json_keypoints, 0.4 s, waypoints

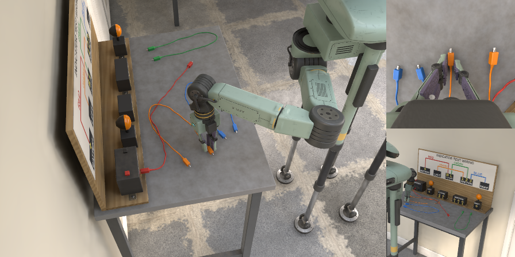R 611 171 861, -5 12 -99, 94 34 0, 15. Base. Camera 763 974 1963, -8 -62 -78, -98 17 -3
{"arm": {"points": [616.2, 156.3, 979.7, 594.5, 165.4, 860.7, 627.0, 177.0, 860.7]}, "base": [0.0, 0.0, 0.000]}

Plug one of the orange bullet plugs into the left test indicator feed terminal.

{"arm": {"points": [616.1, 156.4, 978.7, 601.4, 167.8, 859.7, 620.2, 174.5, 859.7]}, "base": [0.1, 0.0, 0.000]}
